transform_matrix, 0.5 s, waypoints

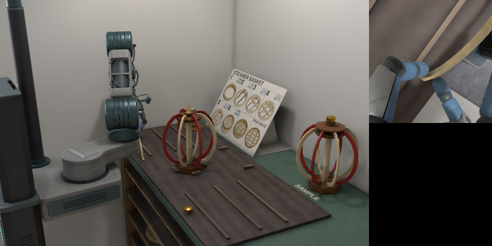R 375 338 62, -6 -27 -96, -98 21 0, 16, tips 0 -17 157, 124 0 138, 0 18 157, -124 0 138. Base. Camera -287 -1317 753, 45 82 -35, 87 -49 -2
matrix: -0.202 -0.978 -0.057 0.375 -0.940 0.210 -0.271 0.338 0.277 -0.001 -0.961 0.062; gripper: 0.016; thumb: 0.000 -0.017 0.157; index: 0.124 0.000 0.138; middle: 0.000 0.018 0.157; ring: -0.124 0.000 0.138
base: 0.000 0.000 0.000

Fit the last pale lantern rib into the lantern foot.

matrix: -0.202 -0.978 -0.057 0.375 -0.940 0.210 -0.271 0.338 0.276 -0.001 -0.961 0.062; gripper: 0.000; thumb: 0.000 -0.008 0.158; middle: 0.000 0.009 0.157
